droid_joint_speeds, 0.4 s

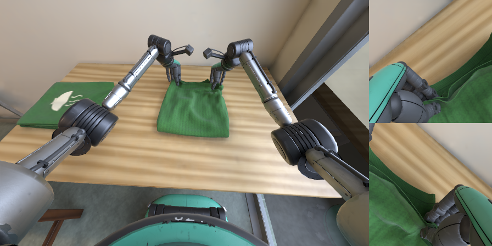R joints 61 13 -32 68 32 -80 18, 664 -108 844, -17 10 -98, 98 15 -15, 0, tips 15 36 125, 21 51 126, 2 50 125, -13 47 122, -27 49 109. L joints 68 10 -40 59 34 -76 24, 682 69 846, -16 -10 -98, -98 12 15, 0, tips 16 -38 125, 22 -52 126, 3 -46 125, -12 -47 122, -28 -48 109. Torso joints 211. Base. Head 3 46. Camera 150 4 1248, 57 4 -82, 5 -100 -1

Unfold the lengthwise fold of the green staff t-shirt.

[0.00, 0.04, 0.03, 0.17, 0.01, -0.14, 0.05, 1.00, 0.000, 0.000, 0.000, 0.000, 0.000, 0.000, 0.000, 0.000, 0.000, 0.000, 0.000, 0.000, 0.000, 0.000, 0.000, 0.01, 0.04, 0.02, 0.17, 0.01, -0.14, 0.05, 1.00, 0.000, 0.000, 0.000, 0.000, 0.000, 0.000, 0.000, 0.000, 0.000, 0.000, 0.000, 0.000, 0.000, 0.000, 0.000, 0.000, 0.000, 0.000, 0.000, 0.00, 0.00]
